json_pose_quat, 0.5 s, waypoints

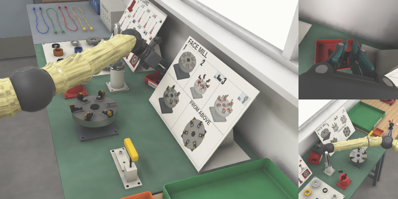R 1133 134 86, 74 0 -68, 0 -100 0, 15. Camera 570 -916 700, 35 76 -54, 92 -39 5
{"arm": {"position": [1.133, 0.134, 0.086], "rotation": [0.000, 0.915, -0.002, 0.403], "gripper": 0.015}}

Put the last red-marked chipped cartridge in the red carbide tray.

{"arm": {"position": [1.139, 0.135, 0.084], "rotation": [0.003, 0.914, -0.004, 0.405], "gripper": 0.000}}
